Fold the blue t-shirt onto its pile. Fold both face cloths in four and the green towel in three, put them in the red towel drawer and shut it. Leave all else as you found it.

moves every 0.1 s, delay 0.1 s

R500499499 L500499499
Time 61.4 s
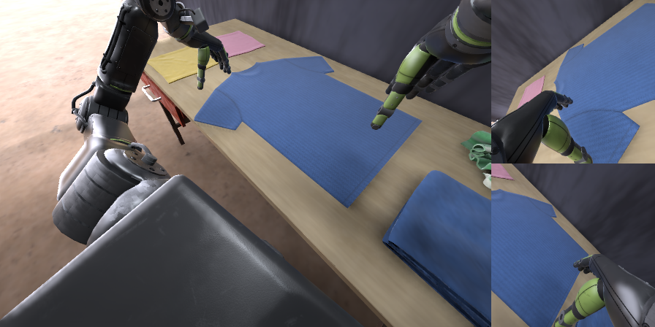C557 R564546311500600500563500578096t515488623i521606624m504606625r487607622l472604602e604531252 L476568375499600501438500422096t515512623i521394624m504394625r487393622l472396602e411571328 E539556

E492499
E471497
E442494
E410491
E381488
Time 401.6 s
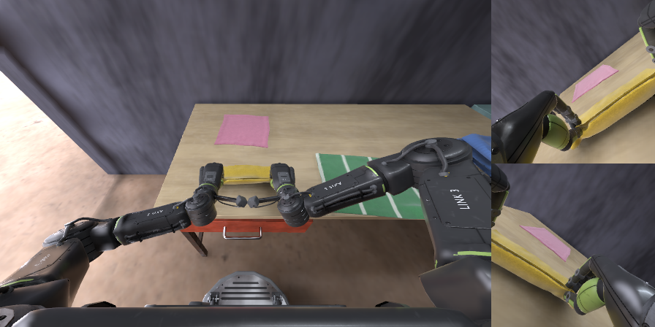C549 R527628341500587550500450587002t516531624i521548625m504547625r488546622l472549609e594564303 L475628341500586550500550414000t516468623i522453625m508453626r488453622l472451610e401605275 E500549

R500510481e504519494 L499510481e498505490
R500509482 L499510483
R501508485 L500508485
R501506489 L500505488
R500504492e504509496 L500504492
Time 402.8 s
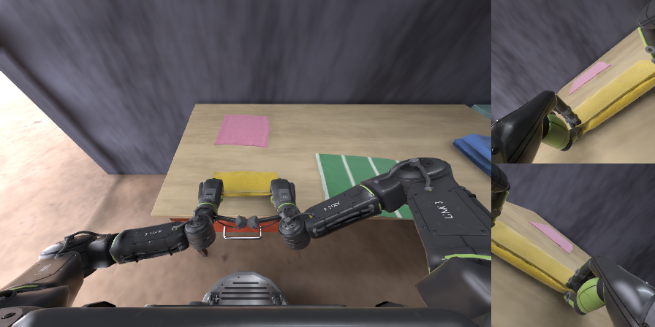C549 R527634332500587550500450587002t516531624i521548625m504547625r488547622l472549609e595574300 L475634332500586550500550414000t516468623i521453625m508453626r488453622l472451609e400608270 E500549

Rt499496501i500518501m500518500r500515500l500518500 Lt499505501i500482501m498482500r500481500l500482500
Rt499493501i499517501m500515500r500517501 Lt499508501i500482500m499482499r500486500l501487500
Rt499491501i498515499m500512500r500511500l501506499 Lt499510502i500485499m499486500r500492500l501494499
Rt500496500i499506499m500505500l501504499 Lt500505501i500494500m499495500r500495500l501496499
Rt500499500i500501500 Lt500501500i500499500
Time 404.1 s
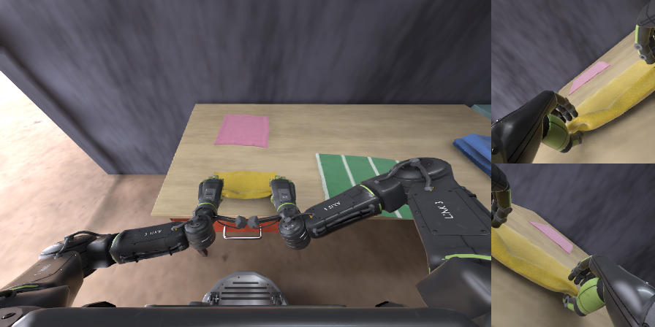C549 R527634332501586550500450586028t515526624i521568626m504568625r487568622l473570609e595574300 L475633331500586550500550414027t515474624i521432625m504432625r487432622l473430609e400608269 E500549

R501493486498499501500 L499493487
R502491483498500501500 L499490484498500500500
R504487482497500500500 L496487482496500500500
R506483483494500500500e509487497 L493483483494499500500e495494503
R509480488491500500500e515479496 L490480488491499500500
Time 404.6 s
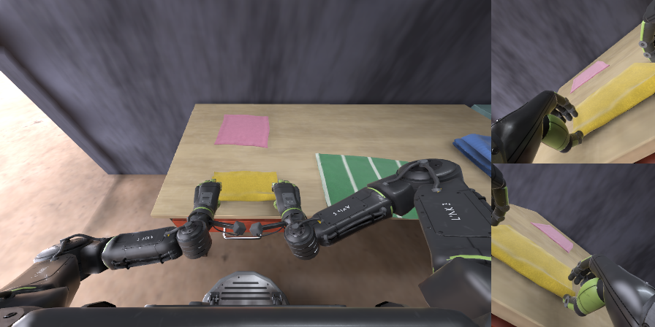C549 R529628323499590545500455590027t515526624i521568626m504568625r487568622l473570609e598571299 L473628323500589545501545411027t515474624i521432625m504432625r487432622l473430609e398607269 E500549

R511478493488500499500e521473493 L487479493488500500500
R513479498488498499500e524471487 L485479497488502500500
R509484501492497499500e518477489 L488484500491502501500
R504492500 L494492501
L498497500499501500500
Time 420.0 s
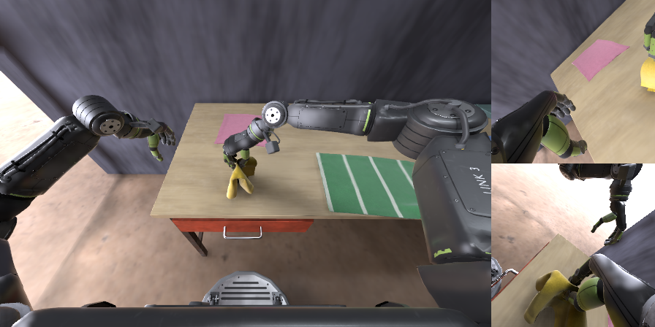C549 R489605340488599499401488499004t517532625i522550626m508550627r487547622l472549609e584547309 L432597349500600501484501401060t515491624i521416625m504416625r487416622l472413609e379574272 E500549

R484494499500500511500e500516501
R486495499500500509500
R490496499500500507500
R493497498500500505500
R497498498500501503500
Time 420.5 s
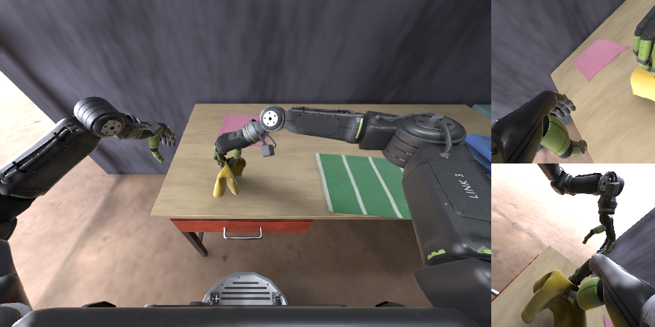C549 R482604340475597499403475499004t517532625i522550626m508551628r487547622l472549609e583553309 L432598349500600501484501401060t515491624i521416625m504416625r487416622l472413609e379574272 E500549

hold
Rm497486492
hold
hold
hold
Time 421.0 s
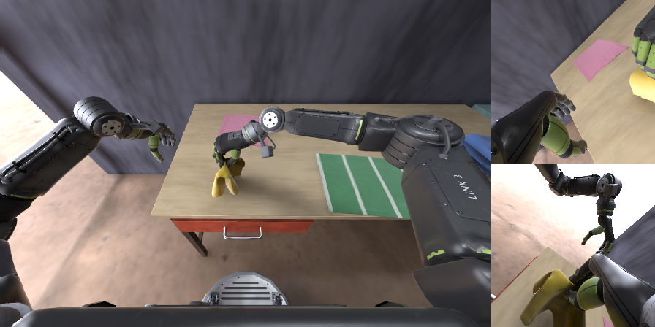C549 R482604340474597499403474500003t516532625i522551626m502550627r487547622l472549609e583554309 L432598349500600501484501401060t515491624i521416625m504416625r487416622l472413609e379574272 E500549

hold
hold
hold
hold
hold
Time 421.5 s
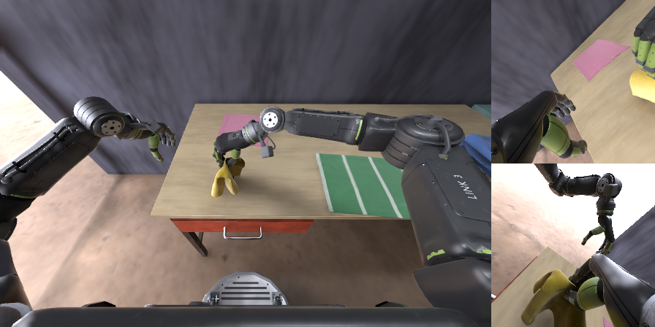C549 R482604340474597499403474500003t516532625i522551626m502550627r487547622l472549609e583554309 L432598349500600501484501401060t515491624i521416625m504416625r487416622l472413609e379574272 E500549

hold
hold
hold
hold
hold
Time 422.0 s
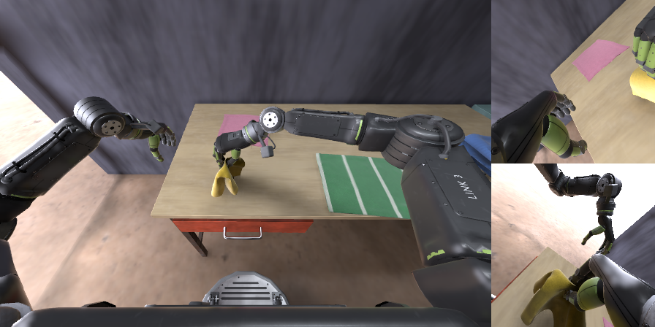C549 R482604340474597499403474500003t516532625i522551626m502550627r487547622l472549609e583554309 L432598349500600501484501401060t515491624i521416625m504416625r487416622l472413609e379574272 E500549

hold
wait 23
R499499499501500502500
R497499499501500505500
R494500499500500508500
R491500499500500510500
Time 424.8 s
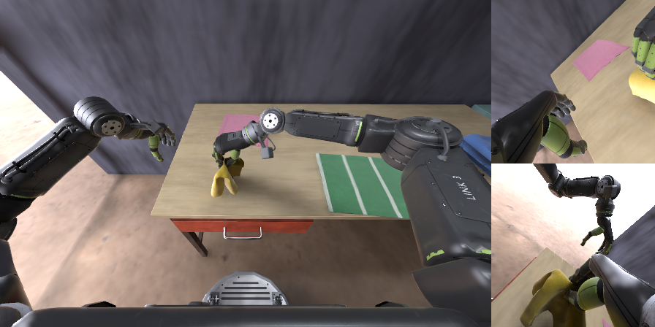C549 R481604340470595500405470500003t516532625i522551626m502550627r487547622l472549609e584558309 L432598349500600501484501401060t515491624i521416625m504416625r487416622l472413609e379574272 E500549

R489500499500499513500
R487500499500499515500
R486501500500500515500
R486501499501500515500
R490503499501500516500e495537491
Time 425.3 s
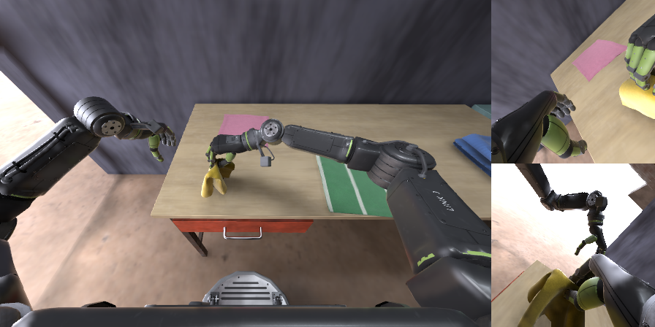C549 R472605340447585499415447499002t516533625i522552626m502550627r487547622l472549609e582575306 L432598349500600501484501401060t515491624i521416625m504416625r487416622l472413609e379574272 E500549

R494504499500501515500e497537488
R500506499500501511500e498531488
R506508499500500507500
R512510500500500505500
R516512499500500504500
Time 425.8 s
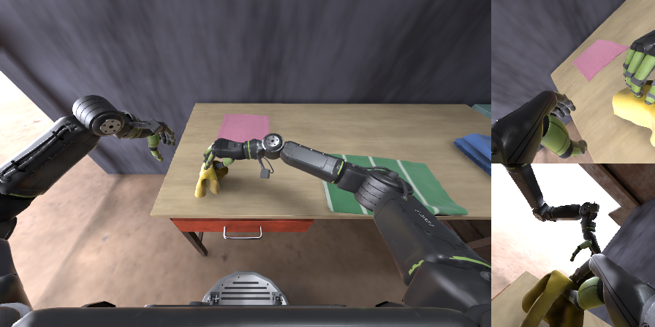C549 R471608340431573500427431499002t517534625i522552626m502550627r487547622l472549609e583589300 L432597349500600501484501401060t515491624i521416625m504416625r487416622l472413609e379574272 E500549

R518512499500500503500
R519512499500500503500
R519510499
R520510500500500500500
R520509500500499499500e510499495
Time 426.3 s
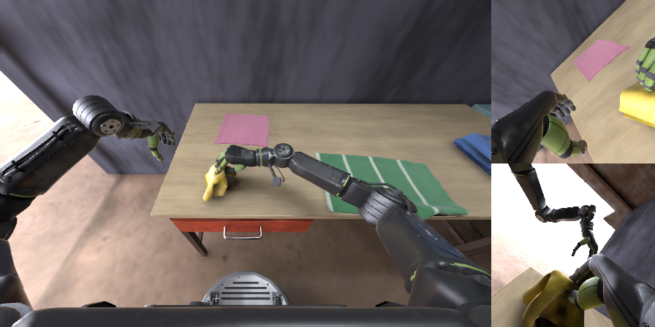C549 R481614340428569500431428499002t517534625i522553626m502550627r487547622l472549609e588595293 L432597349500600501484501401060t515491624i521416625m504416625r487416622l472413609e379574272 E500549

R519509499500499499500
R520509499500500499500
R520509499
R520508499500500499500
R520509499
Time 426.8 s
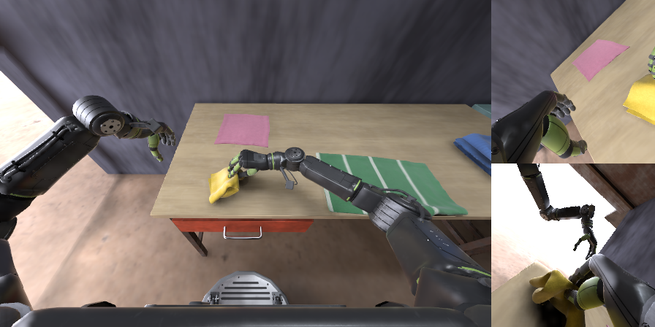C549 R491620340429571500429429499002t517534625i522553626m502550627r487547622l472549609e593596290 L432597349500600501484501401060t515491624i521416625m504416625r487416622l472413609e379574272 E500549

R520509499500500498500
R520508499500500497500
R520507500500500497500e510494497
R520506499500500497500
R520506500500500496500
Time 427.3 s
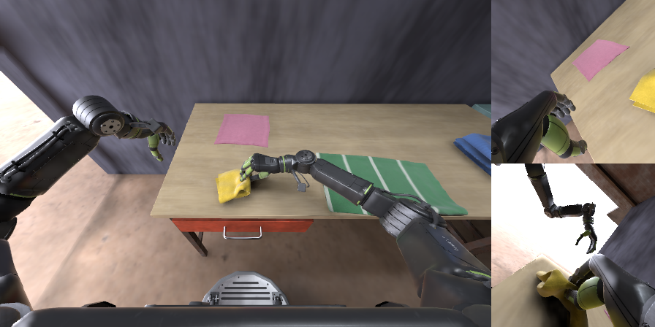C549 R502625340433574500426433499002t517534625i522552626m502550627r487547622l472549609e599594287 L432597349500600501484501401060t515491624i521416625m504416625r487416622l472413609e379574272 E500549

R520506499500500496500
R520506499500500496500
R520506499500500496500
R521506500500500496500
R521505499500500496500
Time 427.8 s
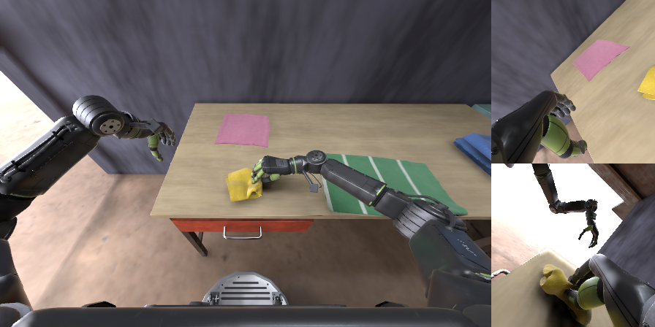C549 R514629341439579500421439499002t517534625i522552626m502550627r487547622l472549609e603592284 L432597349500600501484501401060t515491624i521416625m504416625r487416622l472413609e379574272 E500549

R521504499500500496500
R520504499500500496500e508492498
R518503500500500497500
R515502500500500498500
R512501499500500498500
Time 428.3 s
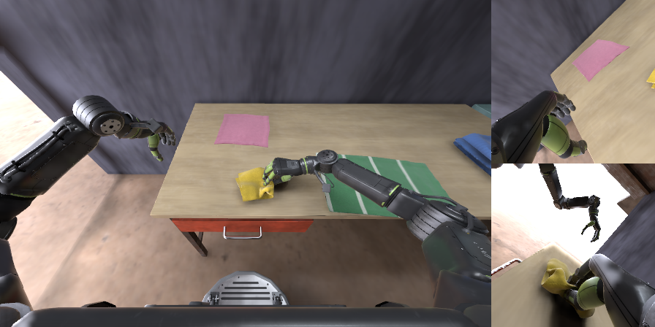C549 R524632341444583500417444499002t517534625i522552626m502550627r487547622l472549609e608589282 L432597349500600501484501401060t515491624i521416625m504416625r487416622l472413609e379574272 E500549

R509501499
R505500499
hold
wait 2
Rt503534485i497478490m503489494
Rt501522492i498489495m502497496r500507500l499506501
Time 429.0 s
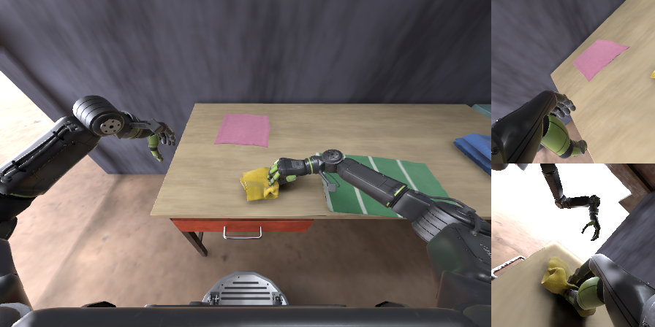C549 R527632341445583500417445499002t516534625i521552626m503550627r487548622l472549609e608589281 L432597349500600501484501401060t515491624i521416625m504416625r487416622l472413609e379574272 E500549

Rt499502498i499507500m500513500r500513501l499516501
Rt498491500i499510499m501517499r499519500l500519501
Rt499489500i499514499m502515499r501516500l501512499
Rt499490500i500512498m502511498r501511498l501506499
Rt500496500i500507499m500503499r501504499l501504499
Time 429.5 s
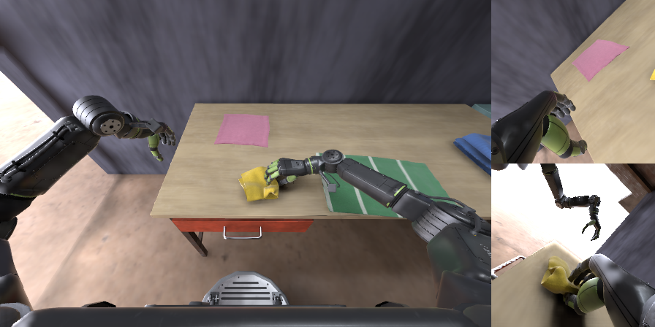C549 R527632341445584500416445499029t515525624i521568625m504569625r488568622l472568609e608589281 L432597349500600501484501401060t515491624i521416625m504416625r487416622l472413609e379574272 E500549

R500499499t501500500i500501500
Rt500501500i500501501m500500501
Rt500507499i501500500m500501500r500497501l500498500
Rt500511498i500497499m500499500l500497500
Rt501510498
Rr500498500
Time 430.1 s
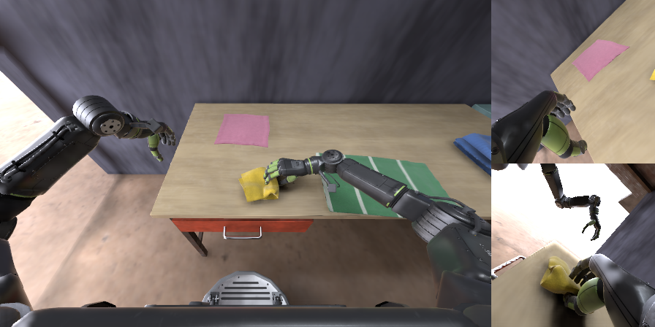C549 R527632340445584500416445499021t515533623i521568625m504569625r488567622l473569609e608589281 L432597349500600501484501401060t515491624i521416625m504416625r487416622l472413609e379574272 E500549

Rt500501500l500498500
Rt500498501i500500501r500498500
Rt500497501i500501501
hold
Rr500499500l500499500
R502498500500500499500
R506497500
R510495499t500499501
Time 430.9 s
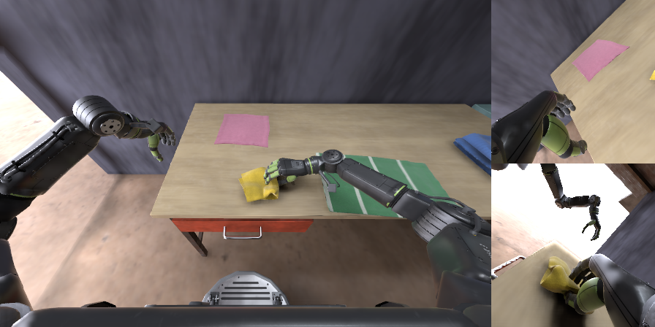C549 R528632341446584500416446499022t516531624i521569626m504569625r488564622l472566609e609588281 L432597349500600501484501401060t515491624i521416625m504416625r487416622l472413609e379574272 E500549

R515494499500500499500
R519491499499500498500
R522487500499500497500m500499500r500499500l500499500
R522483500499501495500i500499500
R520480501498504492500t500495500m500500501r500505500l500505500e513478498
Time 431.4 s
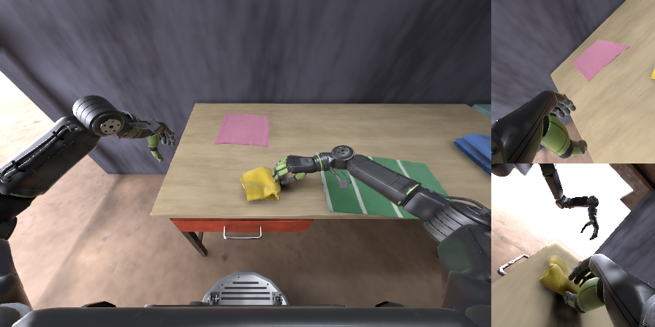C549 R538626341450587499413450501023t515530625i521569626m504568625r488563622l472565609e614583279 L432597349500600501484501401060t515491624i521416625m504416625r487416622l472413609e379574272 E500549

R516479501498506489500m500501500
R511479502497506489500
R506480503497508490500
R502481504497510492500
R500482505497512493500
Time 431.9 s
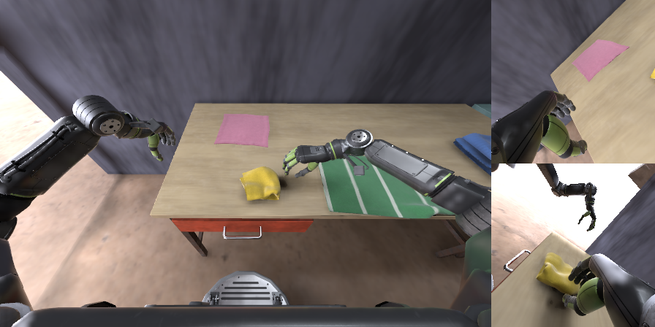C549 R544617342466594500407466514028t515526625i521568626m504569625r488569622l472570609e619572278 L432597349500600501484501401060t515491624i521416625m504416625r487416622l472413609e379574272 E500549

R498484506497512493500
R496485506498512493500
R495485506498512493500
R496485506497513493500
R496485507497513493500
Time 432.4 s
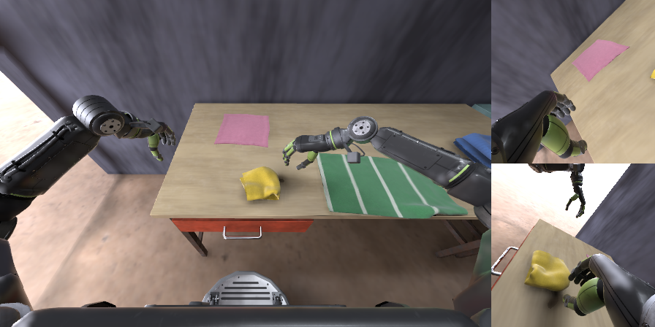C549 R543609346479598502409480537028t515525625i521568626m504569625r488569622l472570609e620564279 L432597349500600501484501401060t515491624i521416625m504416625r487416622l472413609e379574272 E500549

R496486506497512493500
R496487505498510494500e496485508
R497490504498508495500
R498492503499506496500
R498495501499504497500
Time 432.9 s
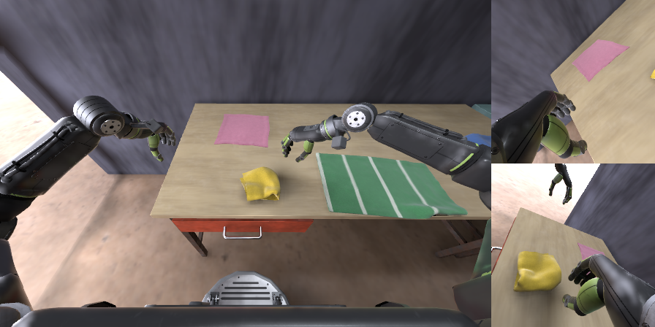C549 R542603350491600500417492555028t515525625i521568626m504569625r488569622l472571609e618558283 L432597349500600501484501401060t515491624i521416625m504416625r487416622l472413609e379574272 E500549

hold
R500498499
hold
hold
R499500499501498500500t500493500i500507500m500506500r500507500l500507500 L501499500500502500500
R498503499501496500500 L502500502500504500500
